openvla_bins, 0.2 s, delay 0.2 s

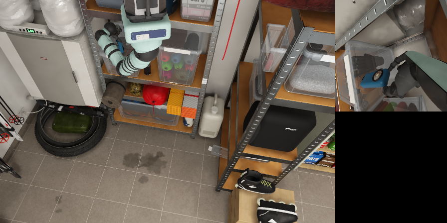R -340 -511 1805, 34 35 87, -43 -77 48, 29, tips 15 15 124, 23 75 126, 5 45 63, -12 43 56, -28 40 51. Base. Camera 2341, 3 -58 -81

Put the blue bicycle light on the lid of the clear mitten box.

128 130 135 128 128 128 38 128 128 128 128 128 128 128 128 128 128 128 128 128 128 128 128 128 128
